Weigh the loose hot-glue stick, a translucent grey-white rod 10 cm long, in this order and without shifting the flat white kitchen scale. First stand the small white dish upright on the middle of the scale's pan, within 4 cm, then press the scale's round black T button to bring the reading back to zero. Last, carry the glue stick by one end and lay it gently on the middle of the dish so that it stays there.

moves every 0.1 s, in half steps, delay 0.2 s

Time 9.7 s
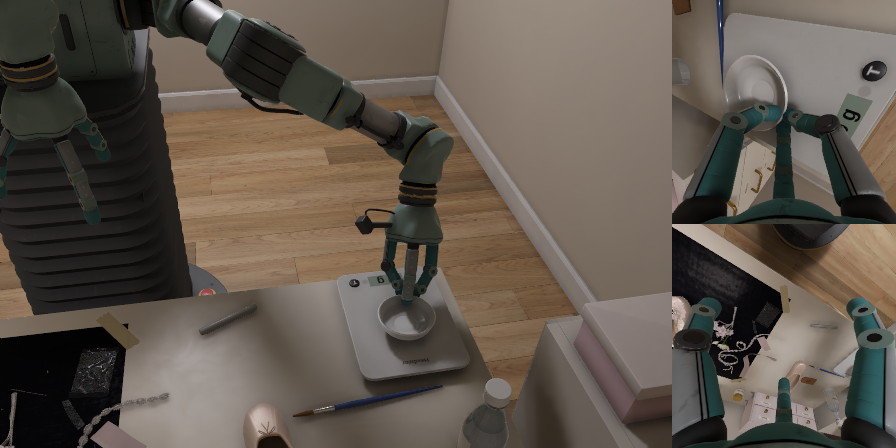C540 R410619415500600500598500519142t500418647i571541647m429541647e340567416 L530676422494587452420524554000t500505646i510494646m494496646e474586444

Lt500493494i488507492m511507491
Lt500507499i500500498m497499498
Lt500516501i508495501m487493501
Lt500516502i510494502m487492502
Lt500513502i510494502m488492502
Lt500505501i505497501m494496501
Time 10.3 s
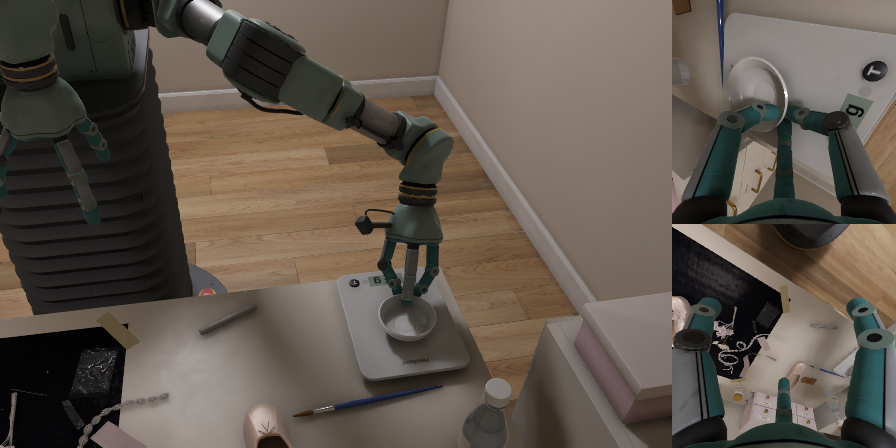C540 R410619415500600500598500519142t500418647i571541647m429541647e340567416 L530676422494587451420524554013t500515646i514492645m488494645e474586444

Lt500501500i501499500
L498494503
L499480506
L496464511501498498500e497472501
L484448519507498492500
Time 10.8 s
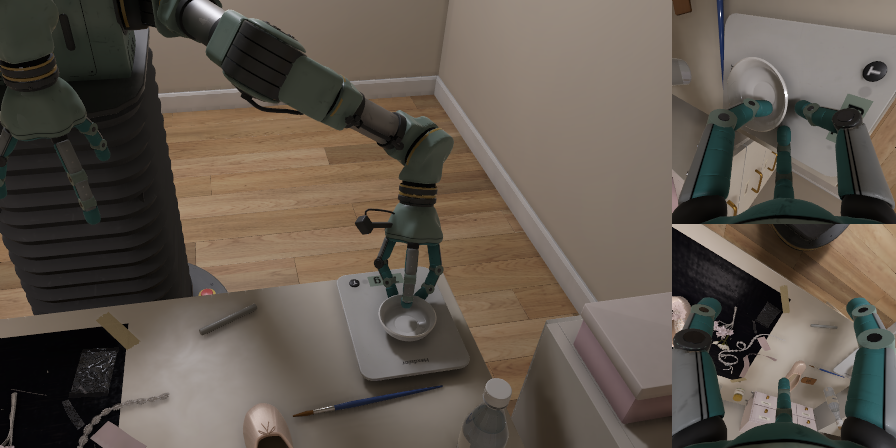C540 R410619415500600500598500519142t500418647i571541647m429541647e340567416 L530675422494587451420524554030t500523647i520488647m480488647e474586444

L470442524514496485500
L452452525522494476500
L441468525528492468500
L435488524530492465500
L436504522531492463500
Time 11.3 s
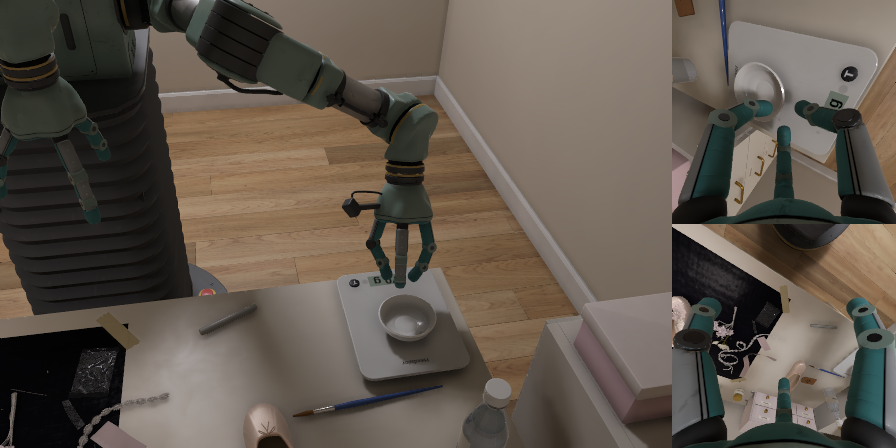C540 R410619415500600500598500519142t500418647i571541647m429541647e340567416 L526667426502591458421527554030t500523647i520488647m480488647e467578441

L446518521528494468500
L458530517523494474500
L472536511515496483500
L484536507
L492524505e488524497
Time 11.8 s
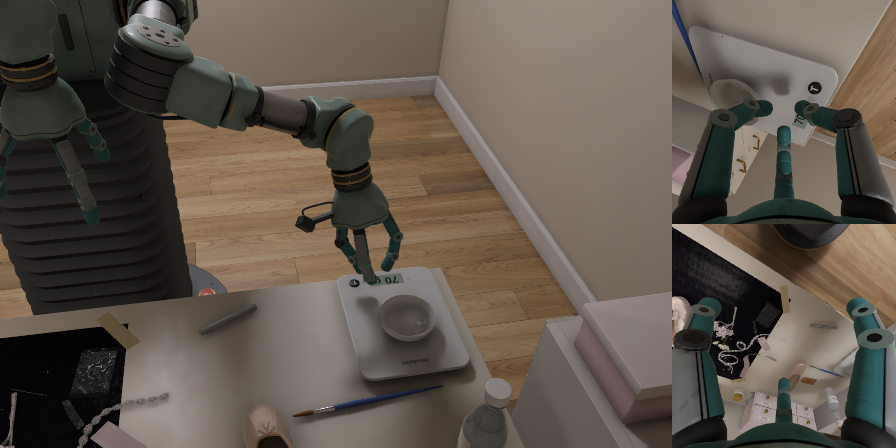C540 R410619415500600500598500519142t500418647i571541647m429541647e340567416 L515671430526594478425534556030t500523647i520488647m480488647e437586431

L496512502
hold
hold
hold
hold
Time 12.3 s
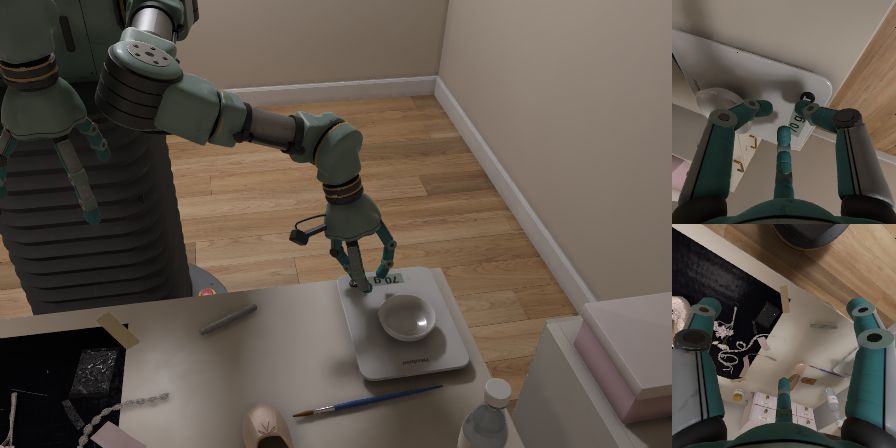C540 R410619415500600500598500519142t500418647i571541647m429541647e340567416 L514674431527594479425534557030t500523647i520488647m480488647e436589430

L496504502
L495512504
L494520506
L495520504
hold
hold
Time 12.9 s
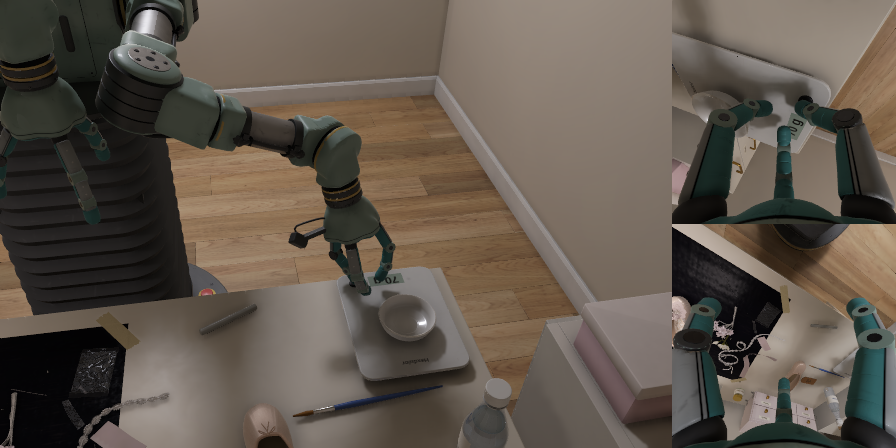C540 R410619415500600500598500519142t500418647i571541647m429541647e340567416 L514677431527594479425534557030t500522646i520488647m480488647e436591430

L499496502t500503501
L500484500t500504501
L500458500
L499434502t500505502
L498420503t500501501e493436503
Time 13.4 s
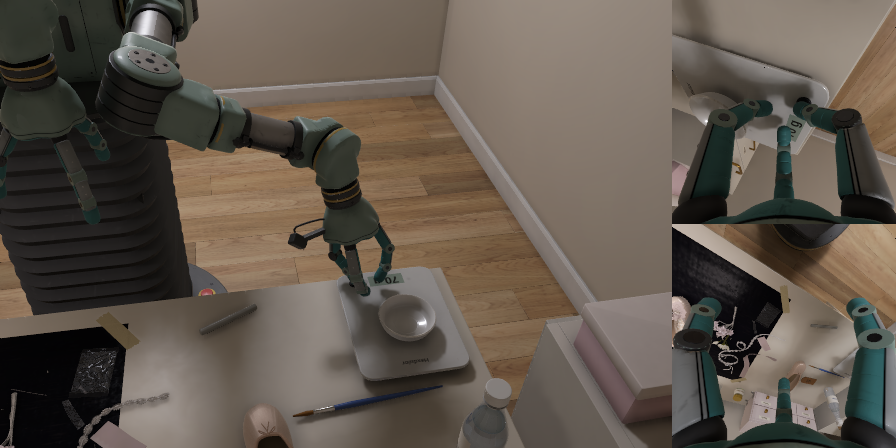C540 R410619415500600500598500519142t500418647i571541647m429541647e340567416 L514677431527594479425534557030t500522646i520488647m480488647e436591430

L496422502t500499500
L496440502
L499460502
L499478502
hold
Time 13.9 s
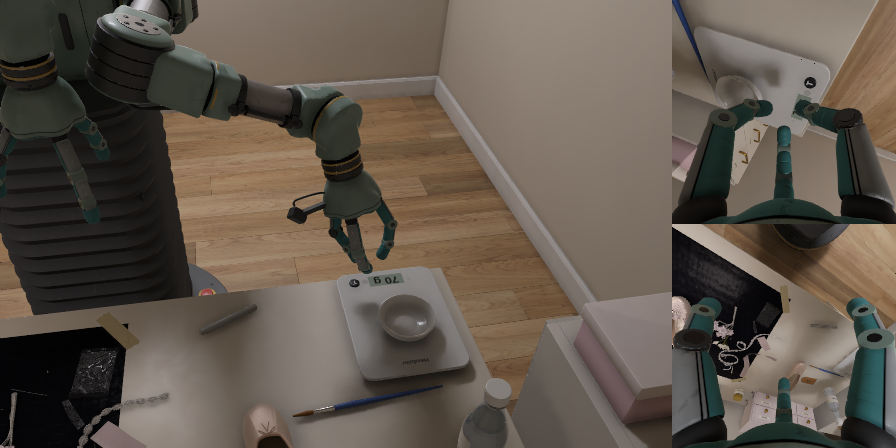C540 R410619415500600500598500519142t500418647i571541647m429541647e340567416 L514663431527594479425534557031t500523647i520488647m480488647e434579431

hold
hold
hold
Lt500503501i502499501m498499501
Lt500517504i515492504m485492504
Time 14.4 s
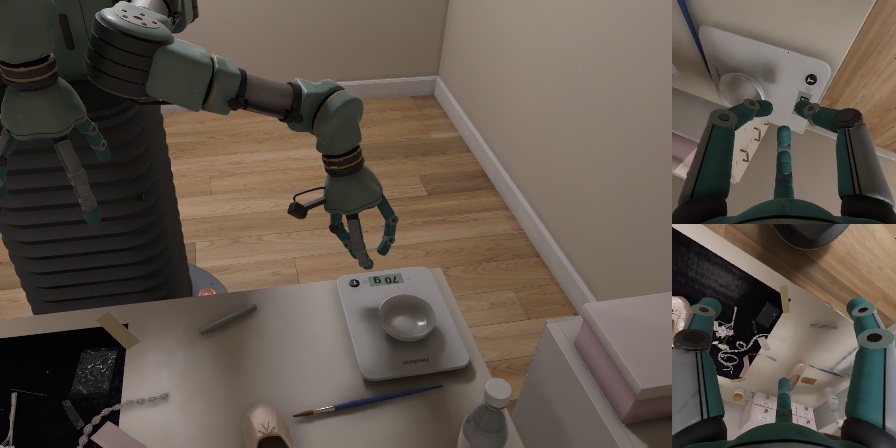C540 R410619415500600500598500519142t500418647i571541647m429541647e340567416 L514662431527594479425534557031t500523647i520488647m480488647e434579431

Lt500535505i533481505m467481505
Lt500550500i544475500m456474500
Lt500540497i538478496m462478496
Lt500526495
Lt500513496i511494496
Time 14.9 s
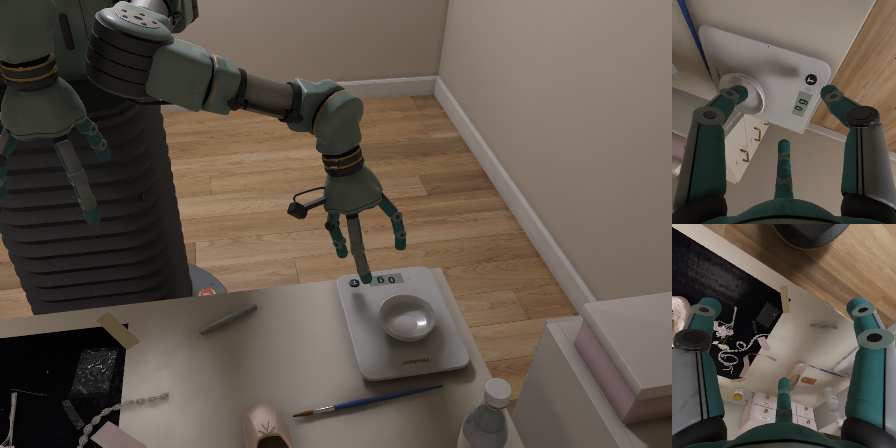C540 R410619415500600500598500519142t500418647i571541647m429541647e340567416 L514662431527594479425534557111t500564651i554468652m445468652e434579431

Lm496498498
Lt500503499
Lt500499500
R490498501 L490496501t500487500i494504500m506503500
R475498499 L474498496502502501500t500486500i490506500m510506500
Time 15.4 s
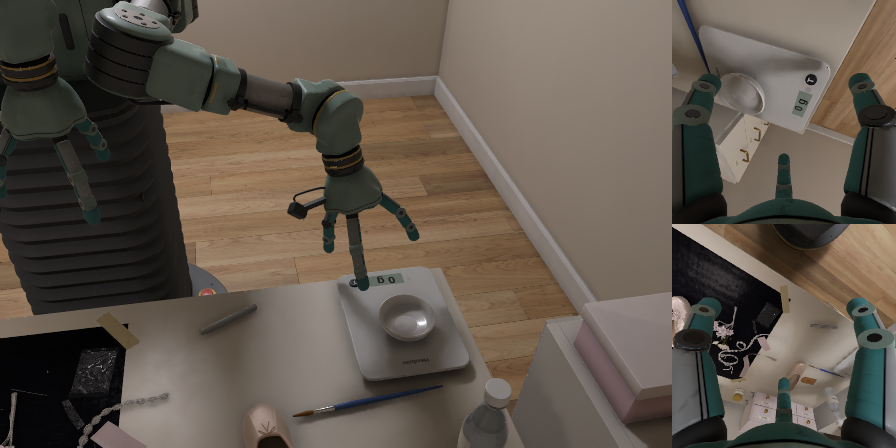C540 R410619415500600500598500519142t500418647i571541647m429541647e340567416 L514662431527594479425534557142t500583646i571459647m429459647e434579431

R450498494 L448498490504506505500t500488500i490506500m510506500
R426498488 L420498482508512510500t500493500i491505500m509505500
R405496483 L395498477514520515500t500494500i490505500m509505500e438478503
R396498483 L378498474518524520500t500495500i490505500m510505500
R403498484 L370502472522528522500t500495500i490505500m509505500
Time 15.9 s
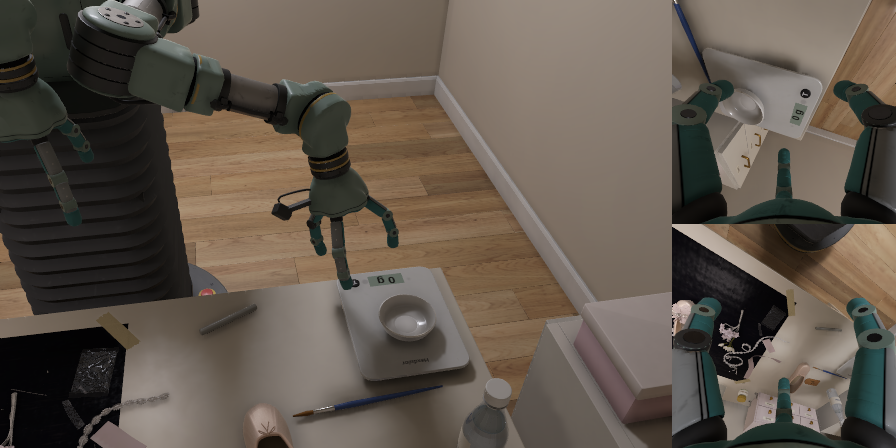C540 R401619413500600500598500519142t500418647i571541647m429541647e330567414 L503662428522596481427529562116t500566647i557467647m443467647e426577431

R421498488 L367504470522528522500t500494500i491506500m509506500
R444498492 L369512471524530522500t500493500i490506500m510506500e431488510
L373526471523528520500t500492500i490506500m510506500e453474512
L392542475520524517500t500492500i490506497m510506497e476476509
L418556481t500492500i490506492m510506492e489494503
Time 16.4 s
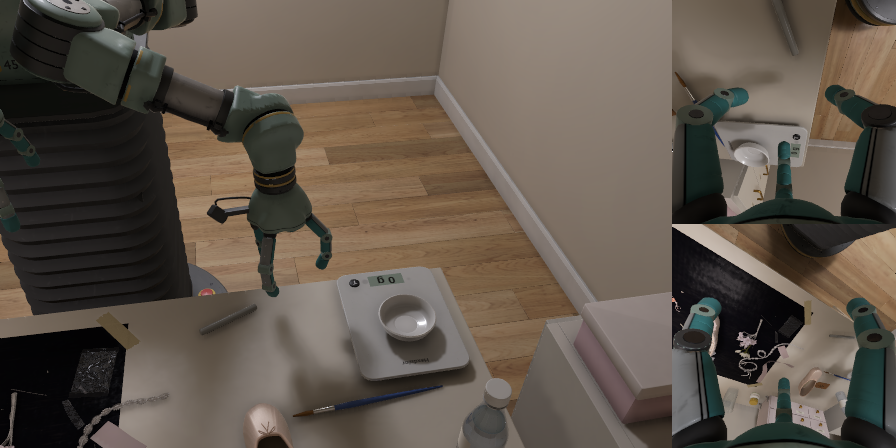C540 R386619410500600500598500519142t500418647i571541647m429541647e316567413 L477664423505600494438508578088t500557647i543475647m457475647e412573433

L449558488506508506500t500492500i490506489m510506489e499512497
L473548495t500490498i490506489m510506489
L488534500t500488492i497502494m504502494
Lt500488489i497502496m504502496
Lt500488488i498501498
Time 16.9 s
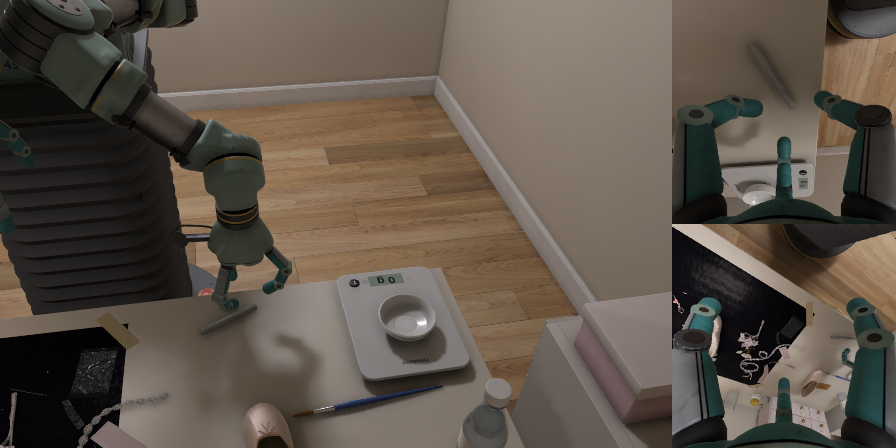C540 R385619410500600500598500519142t500418647i571541647m429541647e316567413 L465675420500600500443501582055t500542645i528484634m472484634e410573433

Lt500492497i497502498m503502498
L499498502500500500500t500502502i499500500m501500500
Lt500501500
Lt500499496
Lt500497497i497502499m503502499
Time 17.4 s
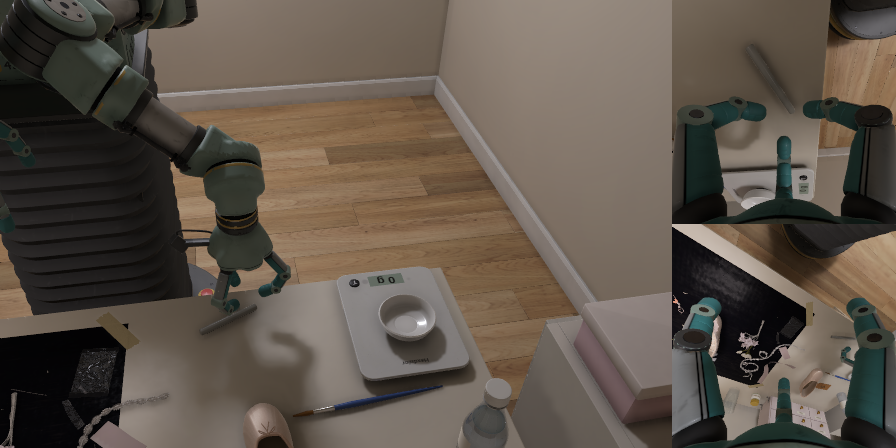C540 R385619410500600500598500519142t500418647i571541647m429541647e316567413 L465676420500600500443500582046t500533637i526485633m474485633e410574433

Lt500495498i492505496m508505496
Lt500501500i499501499m501501499
Lt500499499i502499501m497499501
hold
R498496503 Li503498501m497498501
R498494503 L501498503
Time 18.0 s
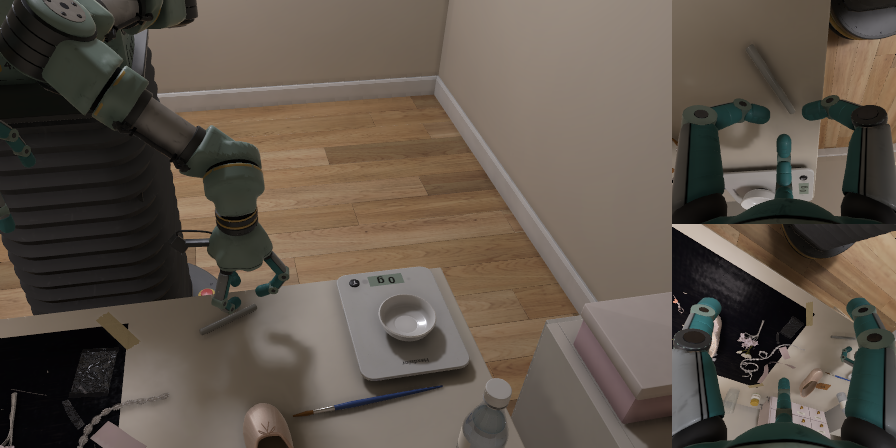C540 R385619410500600500598500519142t500418647i571541647m429541647e316567413 L465676420500600500443500582041t500530633i524486632m476486632e410574433

hold
hold
hold
L502514501t500495500i497502500m503502500
L503530499500498500500t500494500i496503500m504503500
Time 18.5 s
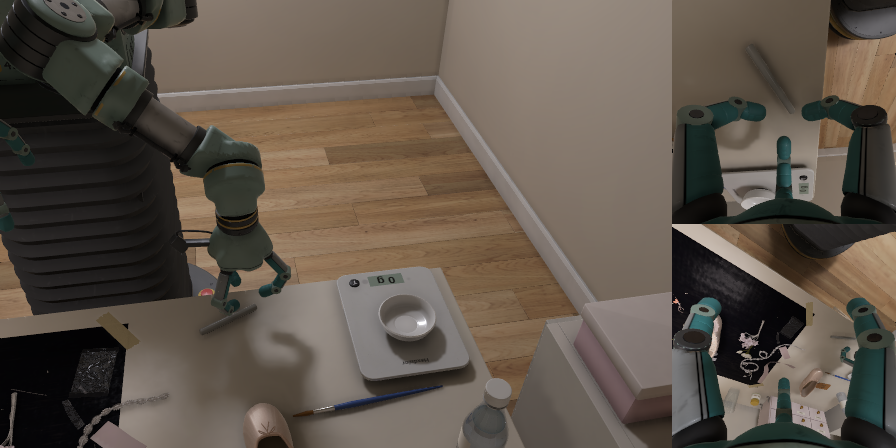C540 R385618411500600500598500519142t500418647i571541647m429541647e316567413 L465676420500600500443500582044t500530633i526485632m474485633e410574433

L505548499t500494500
R501498503 L505554499500496500500t500496500i496502500m504502500
L503546499t500497500i496502500m504502500
L500536500t500497500i496502500m504502500
Lt500497500i496502500m504502500
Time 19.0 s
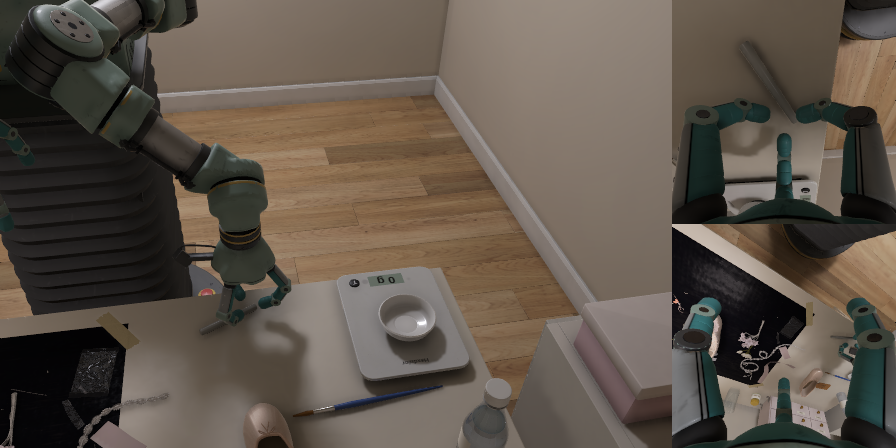C540 R385619410500600500598500519142t500418647i571541647m429541647e316567413 L466683419500600500442500582032t500523633i521488632m479488633e412579432

L499508502t500497500i496502500m504502500
Lt500497500i496502500m504502500
Lt500496500i496502500m504503500
L501498503t500496500i496503500m504503500
Lt500496500i496503500m504503500
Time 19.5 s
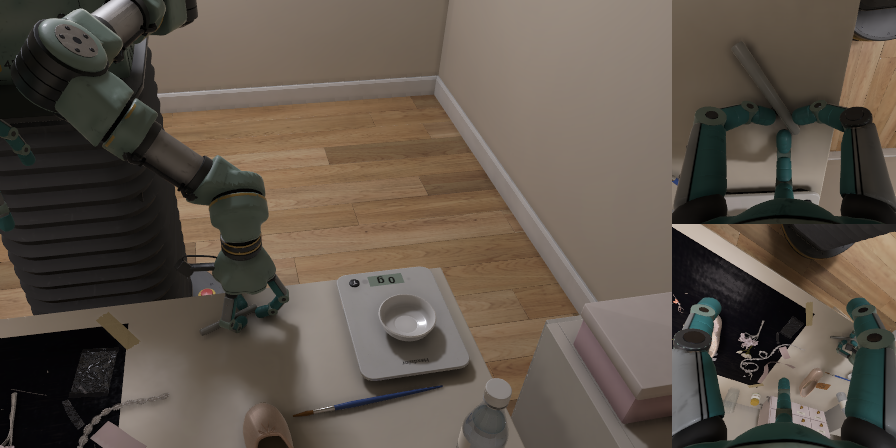C540 R385618411500600500598500519142t500418647i571541647m429541647e316567413 L466687419500600500442500581021t500519633i516491633m484491633e412583431

Lt500496500i496503500m505502500
Lt500501500i495503500m505503500
Lm505503499
Li495503499m505504499
Lt500500499i495503499m505504499
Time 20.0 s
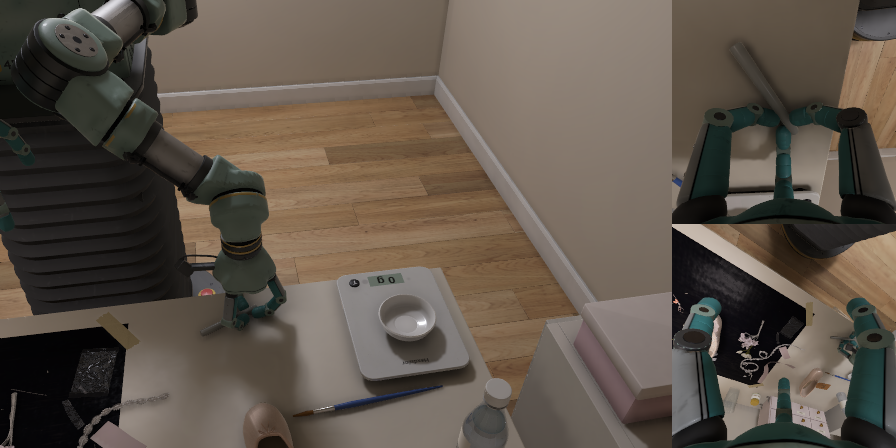C540 R385619411500600500598500519142t500418647i571541647m429541647e316567413 L466687419500600500442500581011t500517633i510494633m490494633e412583431

Li495503499
Li495503499m504503499
Lt500496498i498502497m502502497
Lt500494497i495503495m505503495
hold
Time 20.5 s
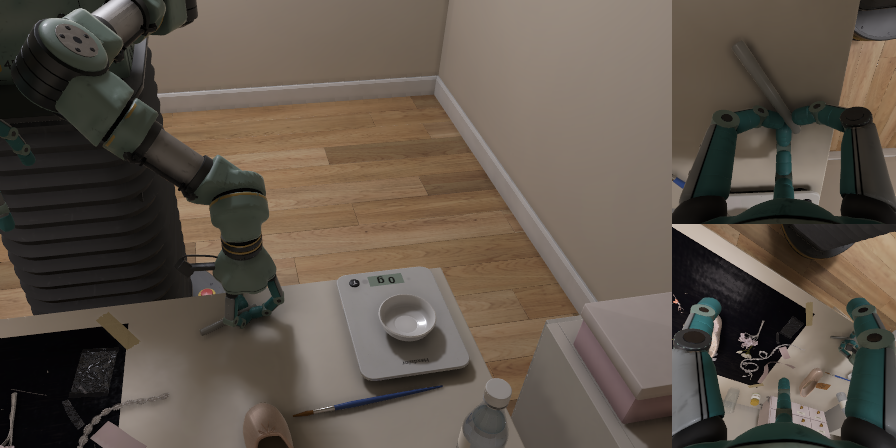C540 R385619411500600500598500519142t500418647i571541647m429541647e316567413 L466687419500600500442500581007t500518633i507496633m493496634e412583431

Lt500494497i495504496m506504496
L499498502
L499492502
L499480502
L501460503e498472503
L501436503e496452507
L513414501e504438509
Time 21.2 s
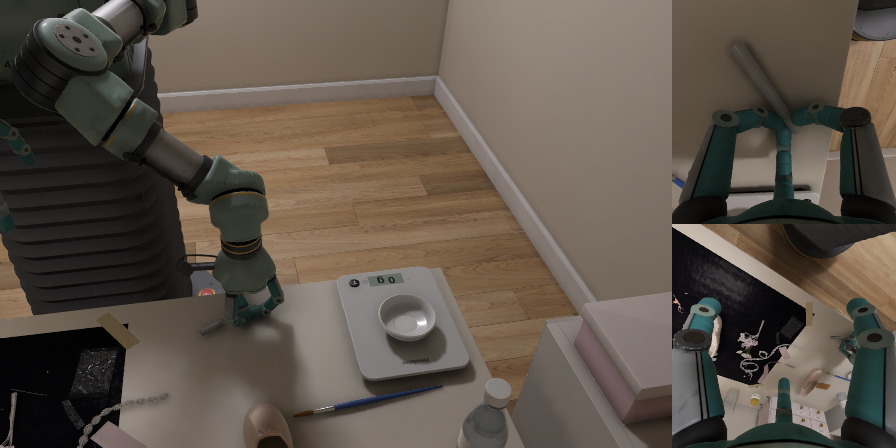C540 R385619411500600500598500519142t500418647i571541647m429541647e316567413 L466686419500600500442500581006t500517633i507495633m493496633e412582431

L534398502500496500500e517434510
L566406499500492500500e548448505
L599430498500486500500e582468500
L624460495500484500500e608498494
L639480494500482500500e624516495
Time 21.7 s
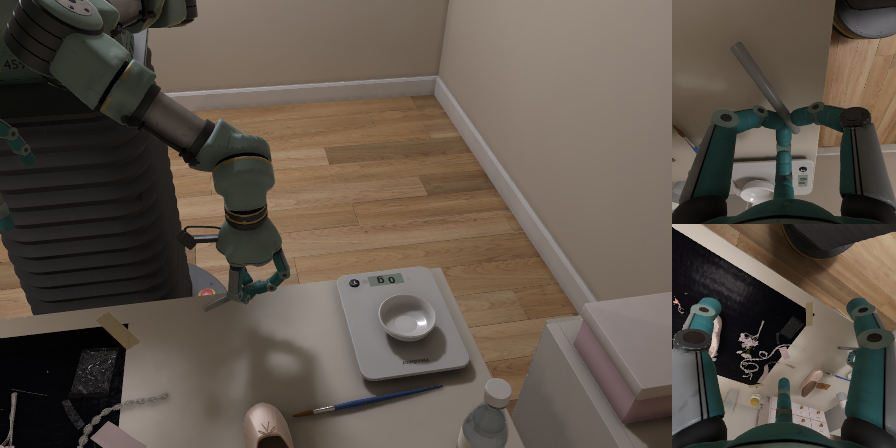C540 R385619411500600500598500519142t500418647i571541647m429541647e316567413 L470671419500600499440501580006t500517633i507495633m493496633e414571433

L643492494500482500500e627530498
L643496494500482500500e630538505
L642498496500482500500e630544512
L642498496498480499500e628548520
L640498495498482499500e628556527
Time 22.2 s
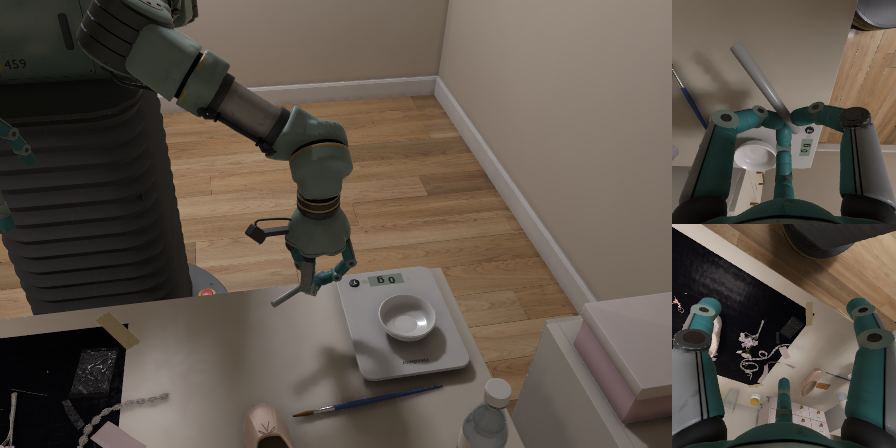C540 R386619411500600500598500519142t500418647i571541647m429541647e316567413 L500666417499600500431500572006t500517633i507495633m493496633e442574433

L639498494499486497500e627560536
L626504496499490497500e622564542
L606514498e608564546
L574522500
L544524501
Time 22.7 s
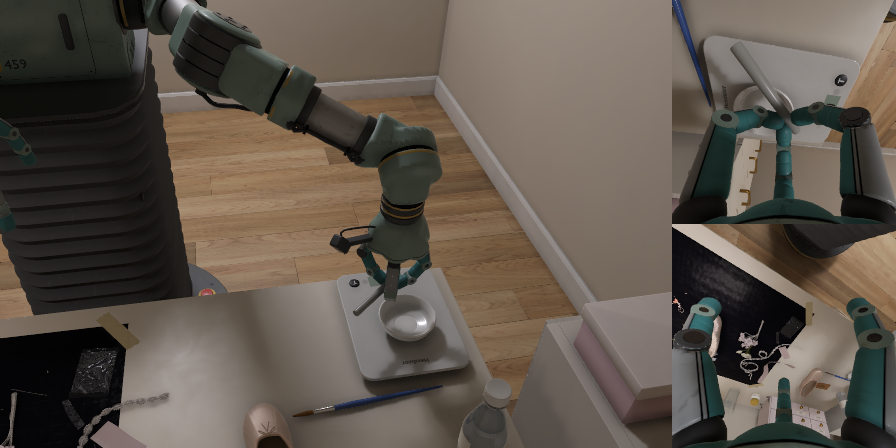C540 R386619411500600500598500519142t500418647i571541647m429541647e316567413 L525666416500600500424500565006t500517633i507495633m493496633e463582438

L519518500
hold
hold
L499498502
hold
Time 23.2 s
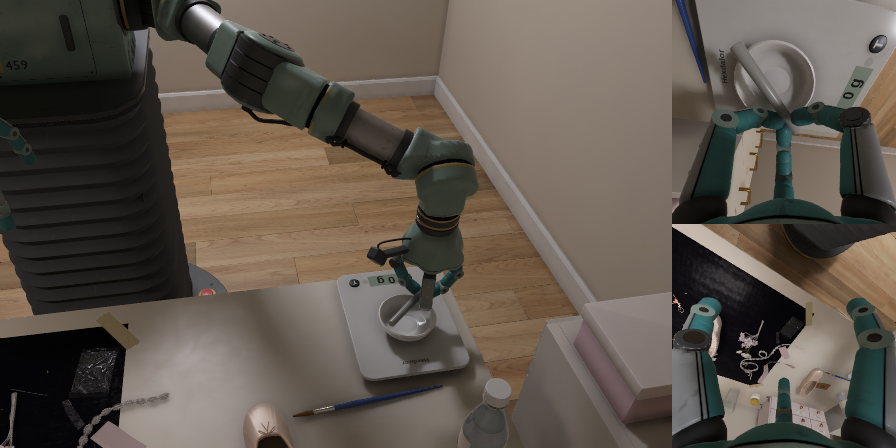C540 R386618411500600500598500519142t500418647i571541647m429541647e315567413 L536671416500600500423500564006t500517633i507495633m493496633e474590444

hold
hold
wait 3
L495494501
L493494503
hold
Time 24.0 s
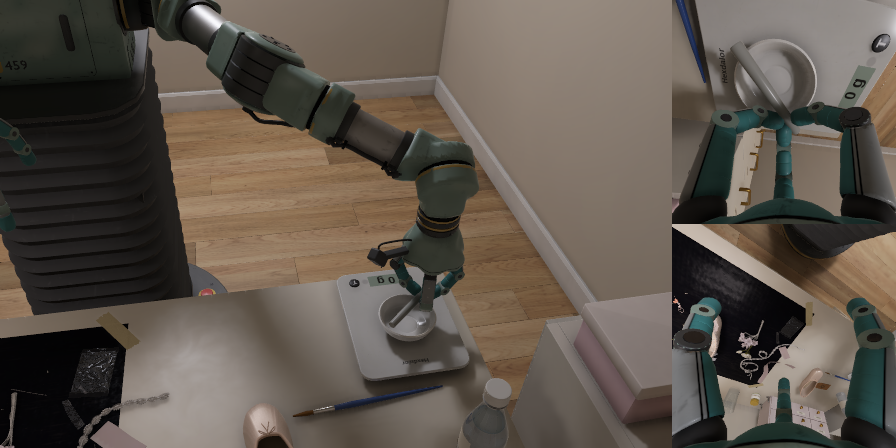C540 R386619411500600500598500519142t500418647i571541647m429541647e316567413 L536671415500600500423501564006t500517633i507495633m493496633e474591444

hold
hold
L496504502
L493510503
L493516503
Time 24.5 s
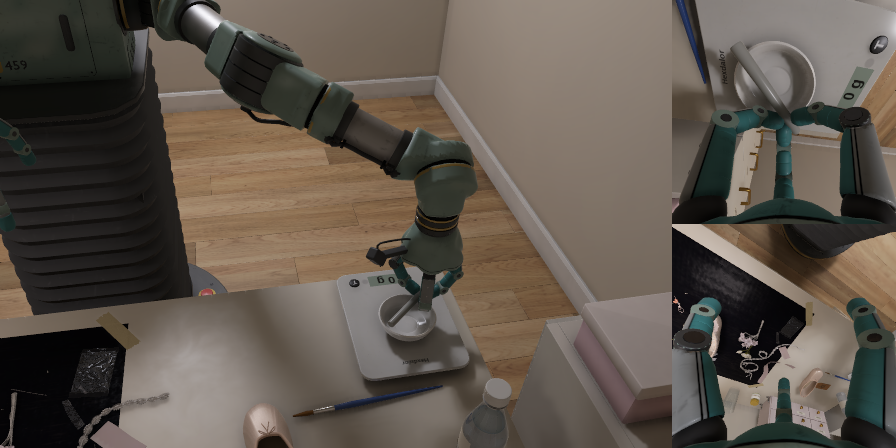C540 R386619411500600500598500519142t500418647i571541647m429541647e316567413 L535671416500600499423501564006t500517633i507495633m493496633e473590443

L493514503
L496510502
L496506502
L496504502
hold
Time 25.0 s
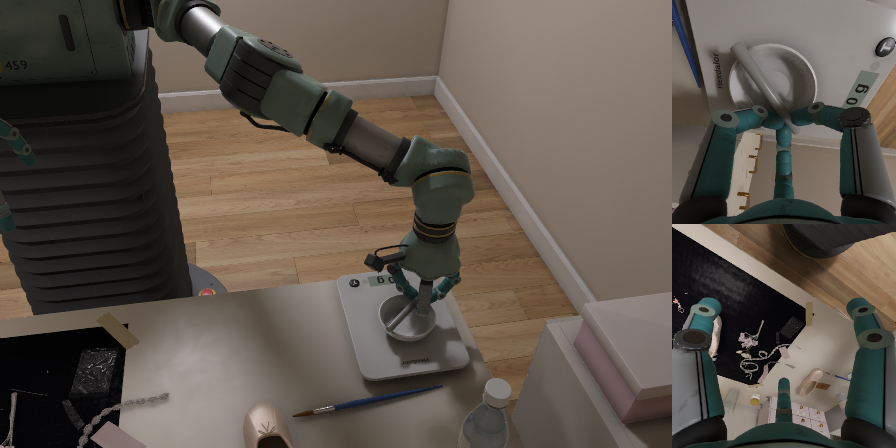C540 R386619411500600500598500519142t500418647i571541647m429541647e316567413 L535674416500600500423501564006t500517633i507495633m493496633e473592443

hold
hold
hold
Lt500497499i497502498m503502498
Lt500501500i499500500m501500500
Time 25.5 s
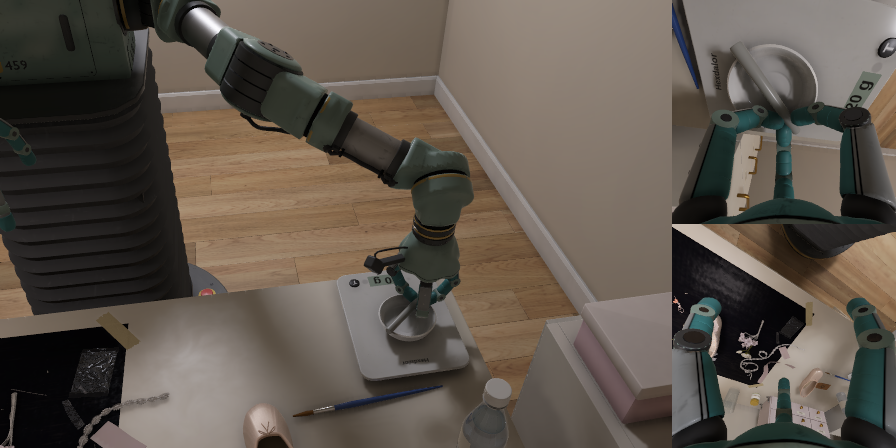C540 R386619411500600500598500519142t500418647i571541647m429541647e316567413 L535675416500600500423501564006t500517633i507495633m493496633e473593443

Lt500502500i501499500m499499500
Lt500503500i503499500m497499500
Lt500503500i504498500m496498500
Lt500507500i511494500m488494500
Lt500505500i510495500m490495500
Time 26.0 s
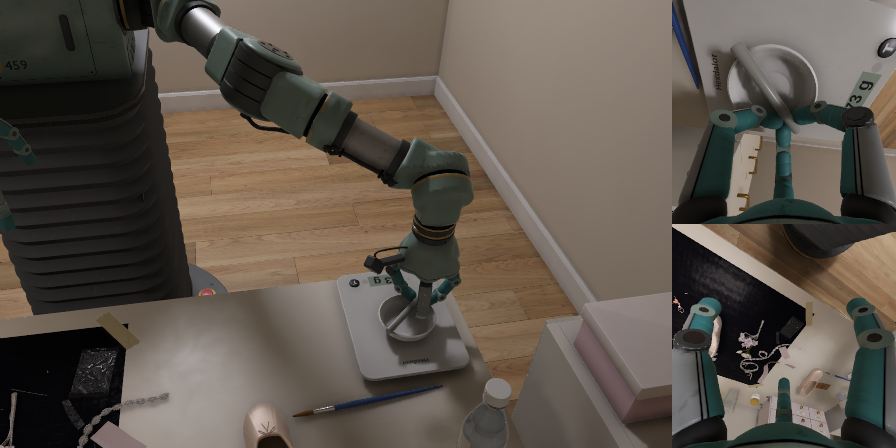C540 R386619411500600500598500519142t500418647i571541647m429541647e316567413 L535675416500600500423501564011t500520633i509494633m491494633e473593443

Lt500501500
hold
hold
L499488502
L499476502
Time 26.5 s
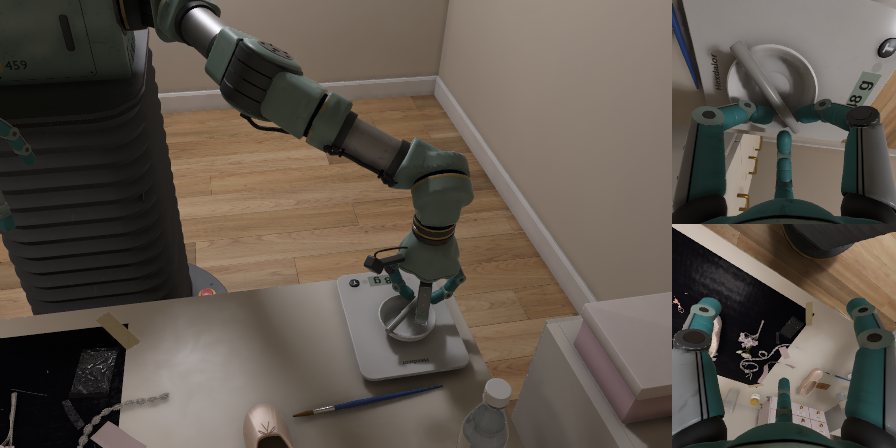C540 R386619411500600500598500519142t500418647i571541647m429541647e316567413 L535675416500600500423501564028t500523633i519489633m481490633e473593443

L498456503t500499500
L494434506
L486414512500500500500
L474396524e467418489
L463394534e458408489
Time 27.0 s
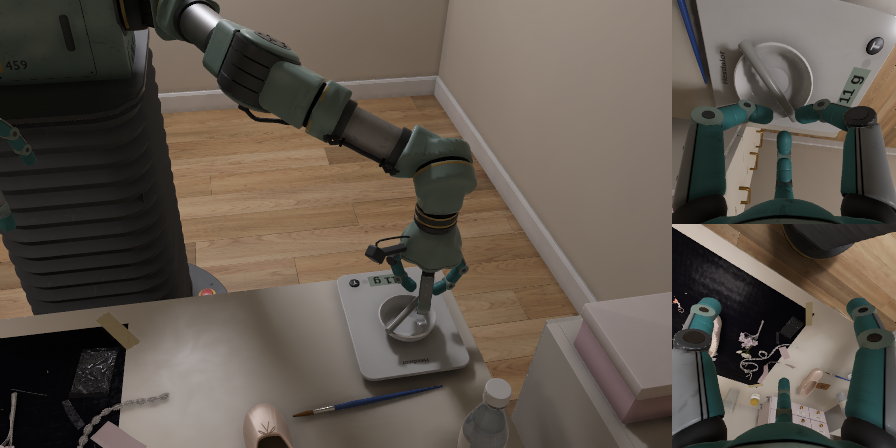C540 R386619411500600500598500519142t500418647i571541647m429541647e316567413 L535669416500600499423501564027t500522633i519489633m481489633e473589443

L457400542e451406492
L457418542
L465438535
L476458525
hold
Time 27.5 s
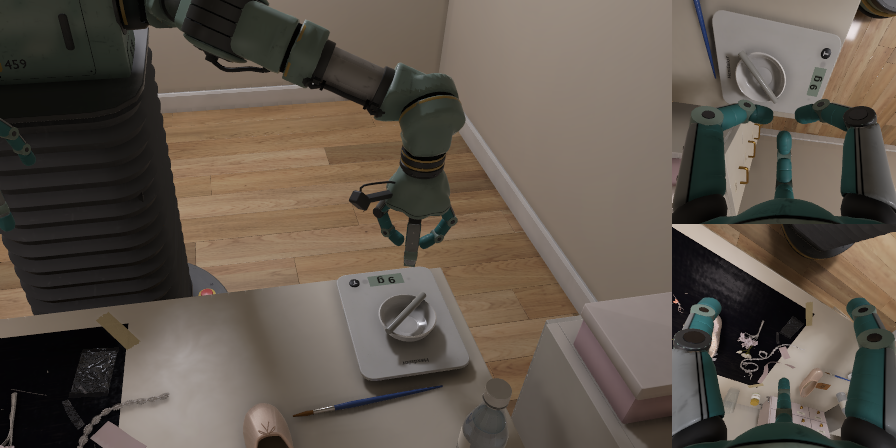C540 R385619411500600500598500519142t500418647i571541647m429541647e316567413 L528650422500600499423501564027t500522633i519489633m481489633e464571441

hold
L496494502
hold
hold
hold
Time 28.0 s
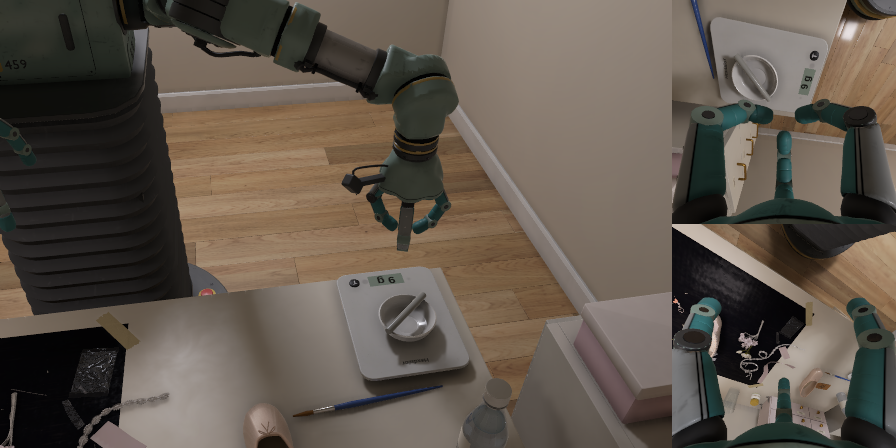C540 R386619411500600500598500519142t500418647i571541647m429541647e316567413 L526646425500600500423500564027t500522633i519489633m481489633e460566441

hold
hold
hold
hold
hold
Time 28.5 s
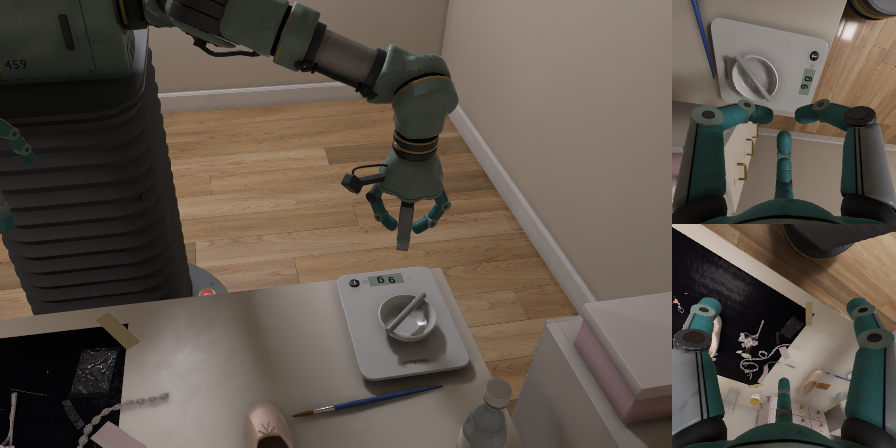C540 R386619411500600500598500519142t500418647i571541647m429541647e316567413 L526646424500600500423500564027t500522633i519489633m481489633e460566441

done
